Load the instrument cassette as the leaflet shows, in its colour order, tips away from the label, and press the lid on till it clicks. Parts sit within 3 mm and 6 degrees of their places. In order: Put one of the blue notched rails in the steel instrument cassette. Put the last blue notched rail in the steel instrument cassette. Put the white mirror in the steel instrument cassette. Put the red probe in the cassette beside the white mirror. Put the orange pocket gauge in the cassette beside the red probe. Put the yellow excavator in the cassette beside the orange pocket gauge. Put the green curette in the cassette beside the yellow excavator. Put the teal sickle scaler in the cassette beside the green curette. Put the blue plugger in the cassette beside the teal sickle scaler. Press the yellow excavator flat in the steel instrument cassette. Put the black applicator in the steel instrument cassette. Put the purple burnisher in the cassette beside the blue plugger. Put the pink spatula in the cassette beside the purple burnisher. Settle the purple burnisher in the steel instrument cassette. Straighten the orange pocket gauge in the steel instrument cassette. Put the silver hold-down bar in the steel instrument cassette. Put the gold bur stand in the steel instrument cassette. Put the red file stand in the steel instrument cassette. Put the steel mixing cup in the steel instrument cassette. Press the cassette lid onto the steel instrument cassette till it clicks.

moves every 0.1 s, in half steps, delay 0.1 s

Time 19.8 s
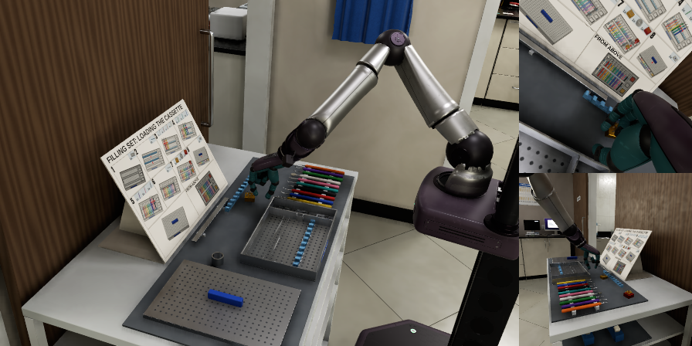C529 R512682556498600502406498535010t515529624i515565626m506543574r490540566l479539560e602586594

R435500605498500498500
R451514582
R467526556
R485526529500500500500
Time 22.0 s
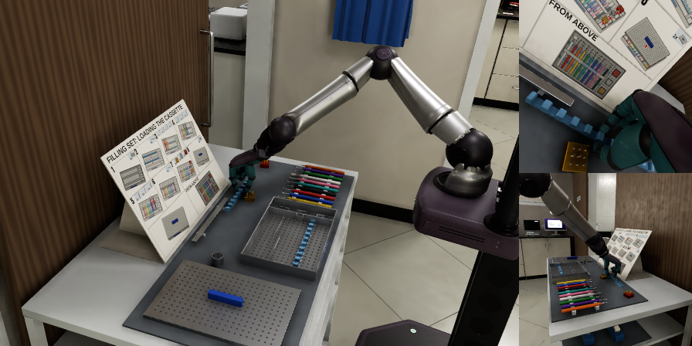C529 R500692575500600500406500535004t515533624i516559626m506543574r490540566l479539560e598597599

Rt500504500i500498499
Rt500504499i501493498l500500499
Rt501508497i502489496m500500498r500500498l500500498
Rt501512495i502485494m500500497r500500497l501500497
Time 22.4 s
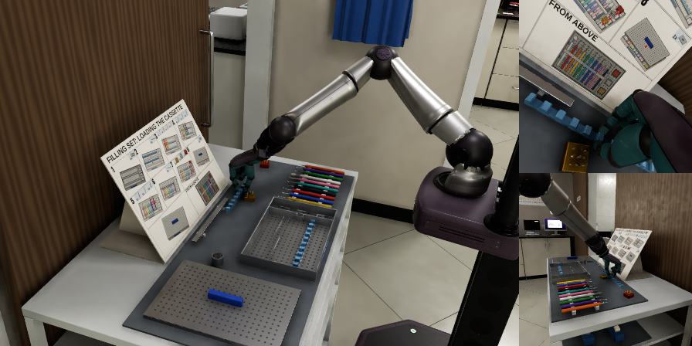C529 R500692575500600500406500535001t515534625i516557626m506543574r490540566l478539559e598597599

Ri502486495m500500497r500500497
R502488500t501514495m500500497r500500497l501501497e503500504
R502468500m500500497r500500497e511492504
R507444493t502514496m500500497r500500497l500500498e518476497
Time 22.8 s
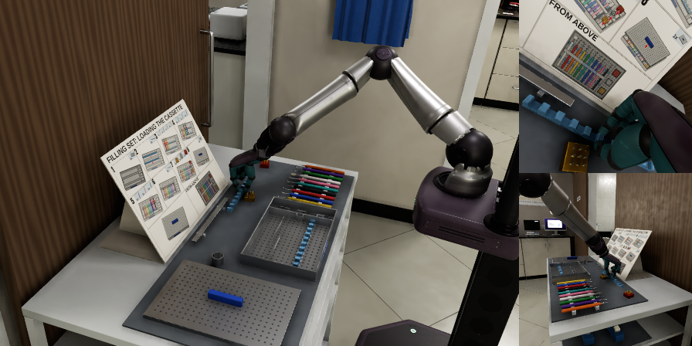C529 R500692575500600500406500535000t515534624i516556626m506543570r490540562l479540556e599597599

R512426478500500502500i502486495m500500497r500500497l500500498e522460488
R524430449503500504500e519452478
R536454417m500500497r500501497l500501498e506454466
R546480390505500503500e492460457
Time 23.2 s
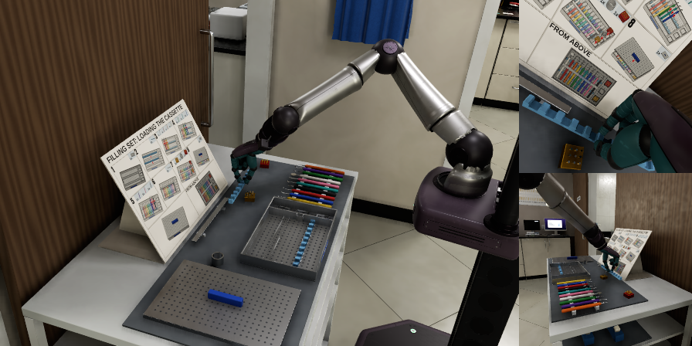C529 R502681570499600500406499535000t515535624i516556626m506544567r490540559l479540553e602589596

R552494379505500505500t502513496m500500497l500501498e485466452
R553498375
R553498375503498506500m500501498r500501499l500501499
R553500375503498506500
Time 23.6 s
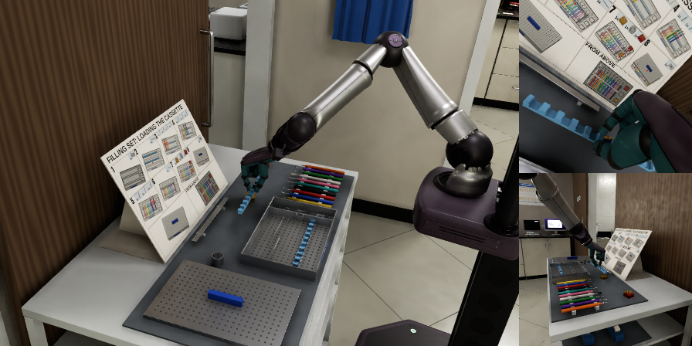C529 R511680550496600503407495535000t515534624i516556626m506544564r490541557l478541551e599584588

R553498375505498505500e465486441
R556500377505500503500r499502499e463494439
R554498379505500503500e461498438
R547506396503500504500
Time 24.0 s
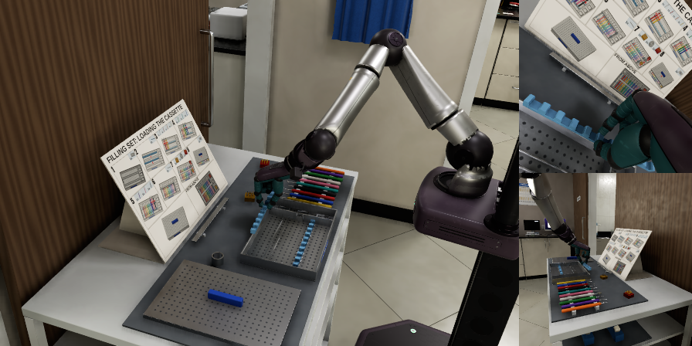C529 R519680529493600505406492534001t515534624i516556626m506545563r490543556l478542551e594582577

R535514421
R522520453500500502500
R512514478
hold
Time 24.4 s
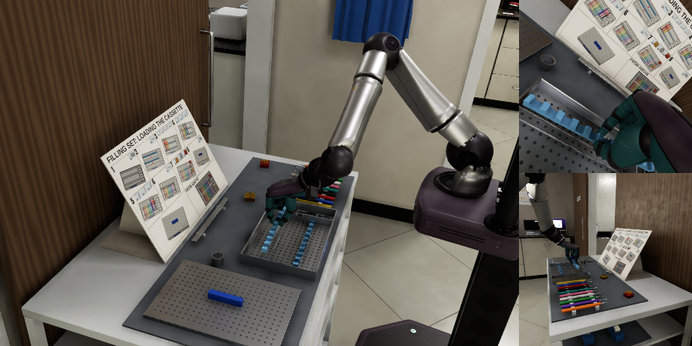C529 R525682516491599506407490534001t515534624i516556626m506545563r490543556l478542551e589583571

hold
hold
R502506502503500508500
R502512502505500515500
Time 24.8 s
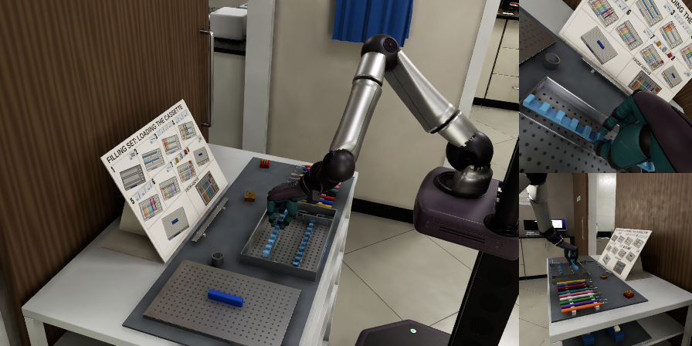C529 R525683515491599507407489534001t515534624i516556626m506545563r490543556l478542551e588583570

R502514498505500517500
R501510494504502513500
R501510496502502510500
R502512498501502508500
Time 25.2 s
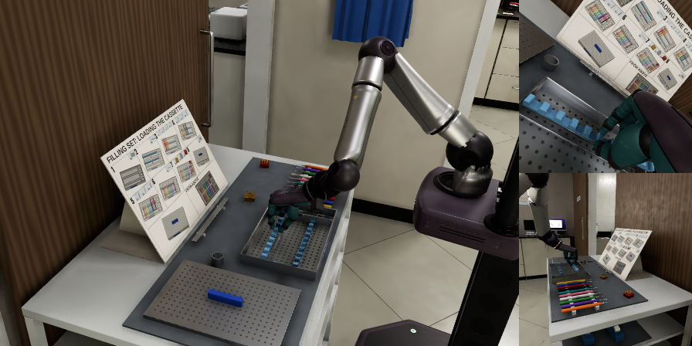C529 R525685515482598509408480534001t515534624i516556626m506545563r490543556l478542551e586585567

R502518502499502506500
R503522504496502503500
hold
hold
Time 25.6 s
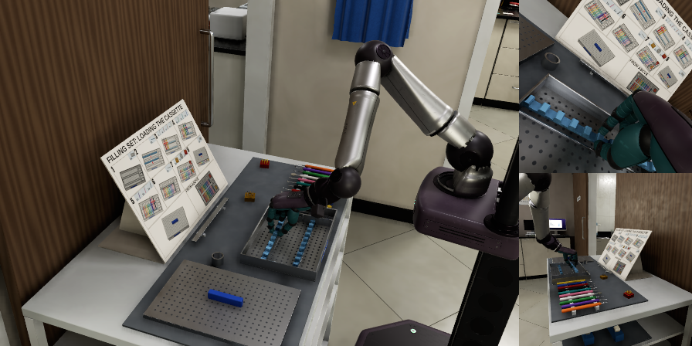C529 R524689515480598508409479536001t515534624i516556626m506545563r490543556l478542551e584587567

R502500502
hold
hold
R502502502496500503500
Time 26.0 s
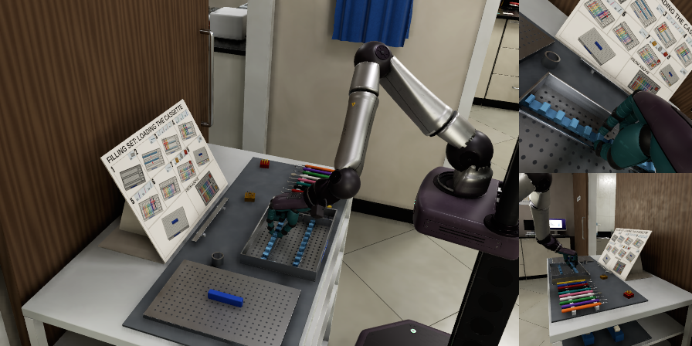C529 R524689515480598508409479536001t515534624i516556626m506545563r490543556l478542551e584587567

R502504502494500503500
R503506504
R502506502
R506506501
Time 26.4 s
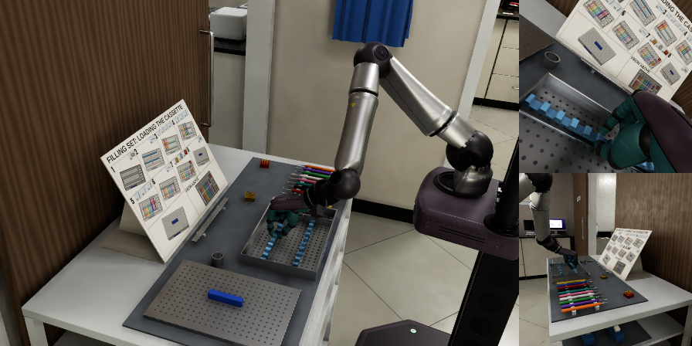C529 R524690515479598506409478536001t515534624i516556626m506545563r490543556l478542551e584588568

R510504498500498498500
R508502499496498490500
R500500502493500481500
R498500502493500483500
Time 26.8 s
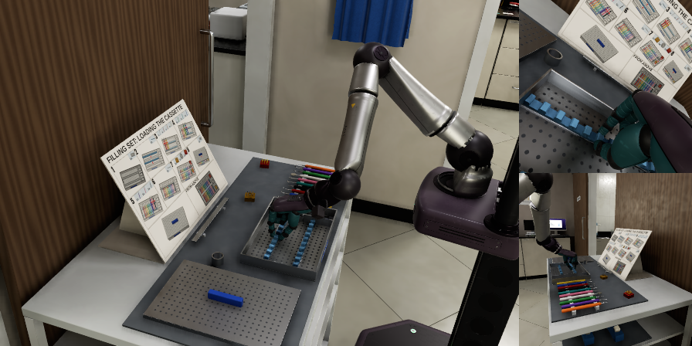C529 R525691515484599504408483536001t515535624i516556626m506545563r490543556l478542551e584588569

R498498502496500489500
R502498500
hold
hold
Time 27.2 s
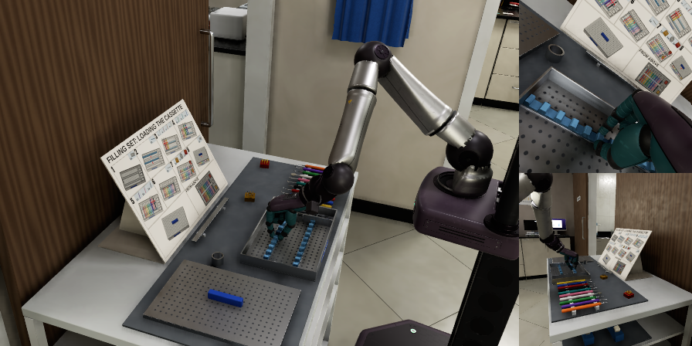C529 R525691515489599503408489536001t515535624i516556626m506545563r490543556l478542551e585588570

Rt502510497i502489496
Rt501503499i501496499
Rt500499500i500501500
Rt500497500i500503500
Rt500495500i499504500
hold
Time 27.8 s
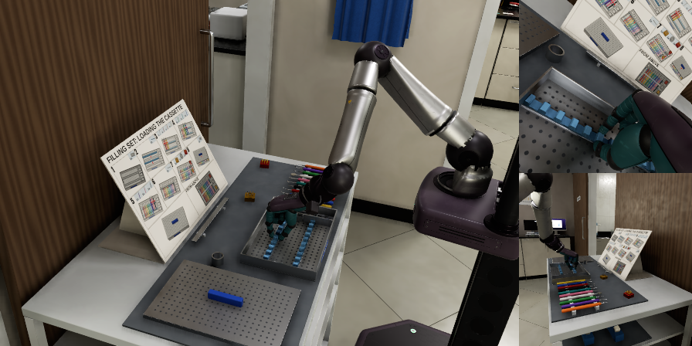C529 R525691515489599502408489536005t515532624i516559626m506545563r490543556l478542551e585588570

Rt500499500
Rt500502500i500504499m500500502r500499502l500499501
Rt500502500i500503499m500499505r500498504l500498503
Ri500502499m500499504r501497505l501498506
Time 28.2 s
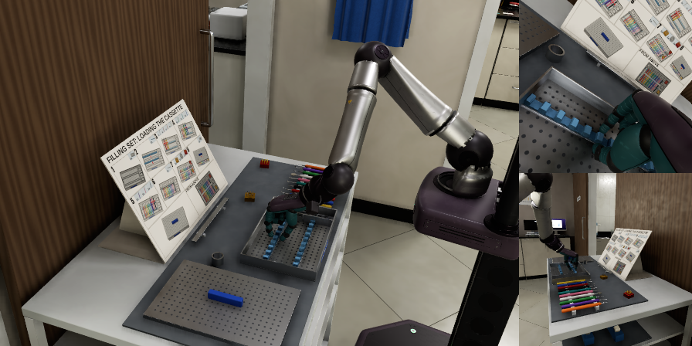C529 R525691515489599502408489536008t515531624i515562626m506545564r490543557l478542552e585588570

R502494502m500499507r500499506l501499503
R502478502i500499500m500500504e507494507
R502460502500498498500m500501504r500500503l500500502
R505452507499488492500m500500502r500500502l500500502
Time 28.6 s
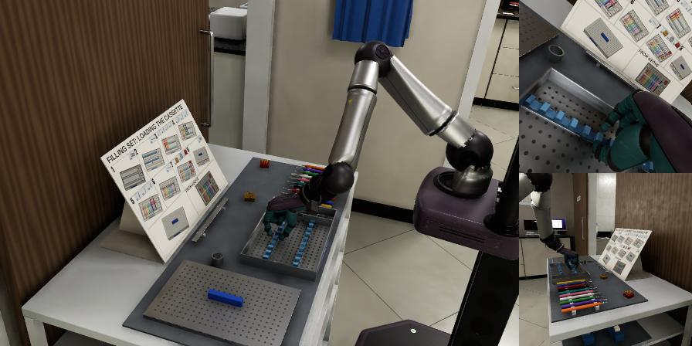C529 R525689515489599502408489536007t515531624i516563625m506543571r490541563l478540556e586587571

R508456513497478484500m500500502r500500502
R512470520496468478500m500500502r500500502l500500502
R512482520496464476500m500500502
R514492522496462474500
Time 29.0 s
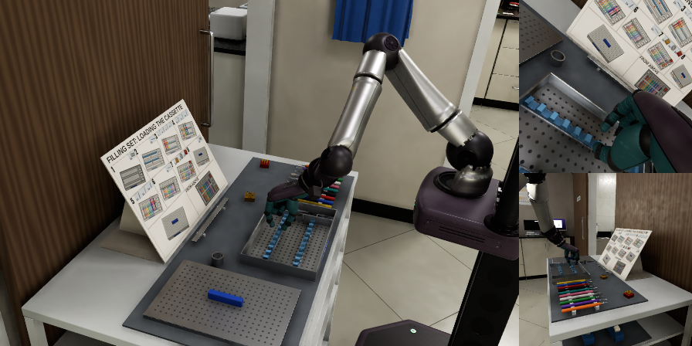C529 R526683517498600500403498524007t515531624i516563625m507544573r490541566l478540558e593582577

R514496522498460476500l501499501e523514551
R514496522498458478500e519522553
R514496522501458480500e515528552
R516496522501456482500
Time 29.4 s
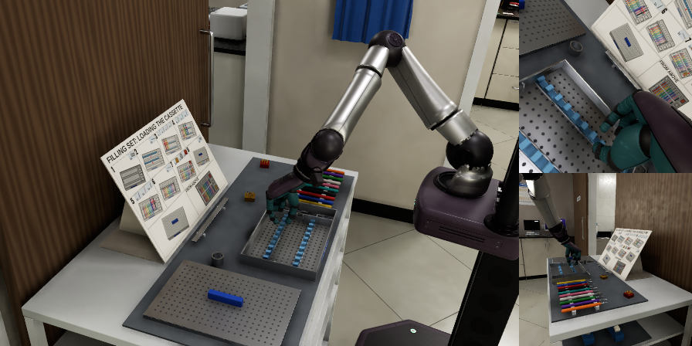C529 R529682521512599501401512501007t515531624i516563625m507543574r490540566l479539560e597585586

R518496521501456484500
R518498521502454486500
R518498523500454490500
R520498523501454494500
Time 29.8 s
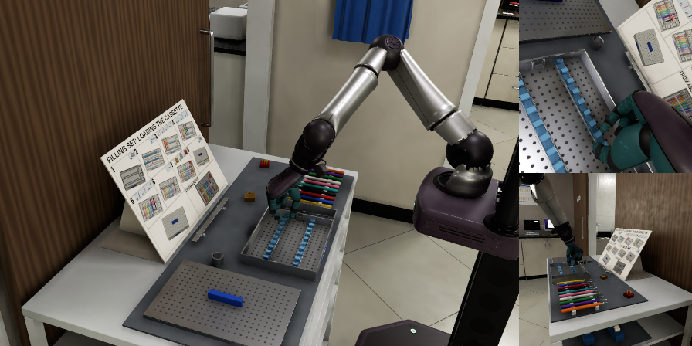C529 R532682524521598506406522475007t515531624i516563625m507543574r490540566l479539560e599590594

R521498525500454498500e517540550
R520496523500452500500e519542551
R523498524498452502500e523548553
R523498524495454505500
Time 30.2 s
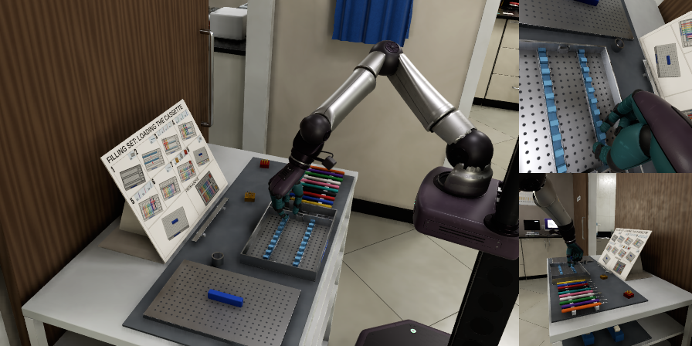C529 R535682528520597512416523450007t515531624i516563625m507543574r490540566l479539560e602597602

R523498524493454507500
R523496524492454510500
R523496524490456510500
R523496524488456510500
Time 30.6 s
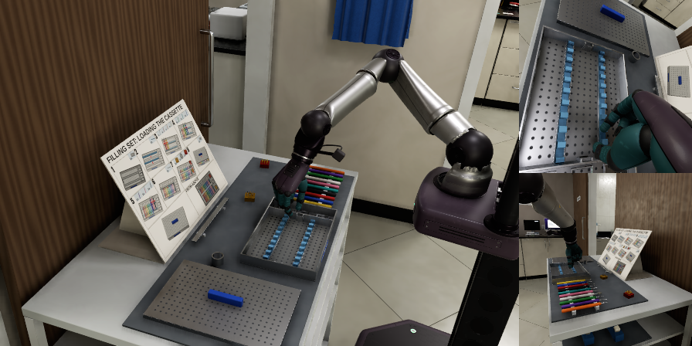C529 R538682533512598513432518429007t515531624i516563625m507543574r490540566l479539560e608605611

R521498525485456509500e535580551
R521498525485456509500e533588547
R521502525485458509500
R518510523485462509500
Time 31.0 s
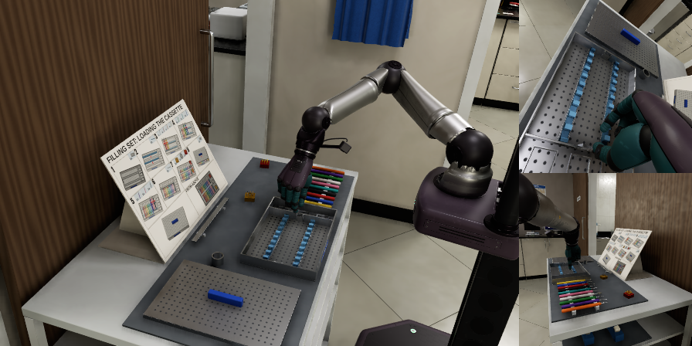C529 R541681537504600507452508413007t515531624i516563625m507543574r490540566l479539560e614619619

R516518520487468506500
R510518512490478504500
hold
hold
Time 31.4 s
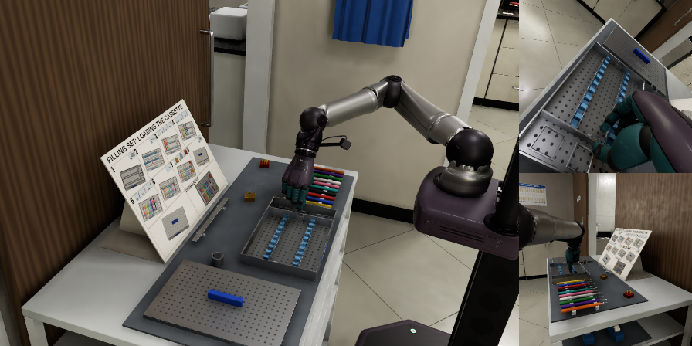C529 R543684539500600500468500405007t515531624i516563625m507543574r490540566l479539560e617628622

hold
hold
R501512496
R501526492
R498534488502502500500
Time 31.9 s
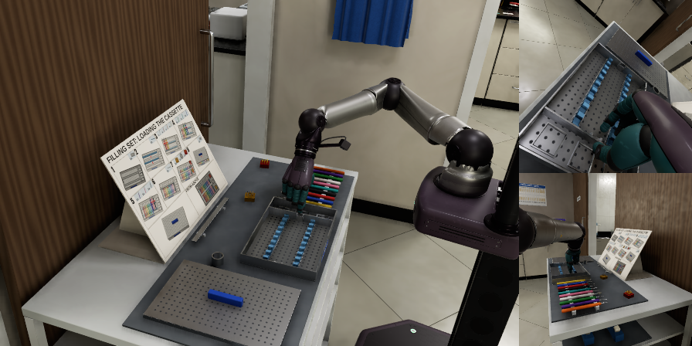C529 R543685539500600499469500405007t515531624i516563625m507543574r490540566l479539560e616629622

R497530484
R497518482
R496508478e483508493
R494502479
